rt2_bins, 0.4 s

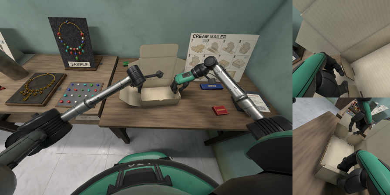R 473 -245 57, -5 8 -100, 16 98 7, 5, tips 10 36 124, 24 55 125, 6 57 125, -10 43 56, -22 41 51. L 502 -13 74, -2 -1 -100, -99 -11 2, 5, tips 16 -32 121, 18 -60 122, 6 -44 71, -10 -40 63, -21 -39 56. Base. Head -7 49. Camera 121 -9 524, 57 -8 -82, -12 -99 1

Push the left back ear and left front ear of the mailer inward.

0 128 128 128 128 128 128 255 128 128 128 128 128 128 128 128 128 128 128 128 128 128 128 129 127 127 127 133 126 142 126 154 132 126 108 131 128 128 131 128 128 130 128 128 130 128 128 128 128 128
